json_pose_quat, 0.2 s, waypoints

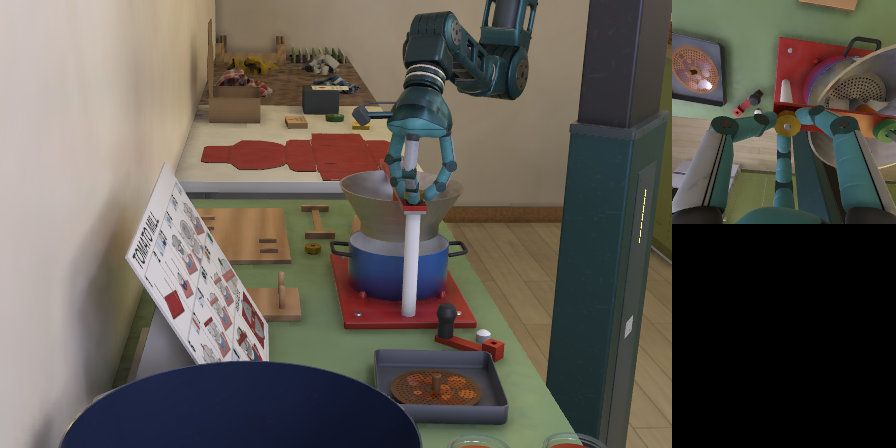R 70 405 975, 0 0 -100, 23 -97 0, 22, tips 0 -17 151, 21 12 152, -15 9 151. Base. Camera -557 1666 1356, 50 -82 -30, -85 -53 2
{"arm": {"position": [0.070, 0.405, 0.975], "rotation": [0.002, -0.993, -0.114, 0.001], "gripper": 0.022, "thumb": [0.000, -0.017, 0.151], "index": [0.021, 0.012, 0.152], "middle": [-0.015, 0.009, 0.151]}, "base": [0.000, 0.000, 0.000]}

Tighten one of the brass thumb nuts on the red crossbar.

{"arm": {"position": [0.074, 0.403, 0.976], "rotation": [0.003, -0.995, -0.097, 0.001], "gripper": 0.035, "thumb": [0.000, 0.015, 0.128], "index": [-0.023, -0.015, 0.113], "middle": [0.023, -0.013, 0.116]}}
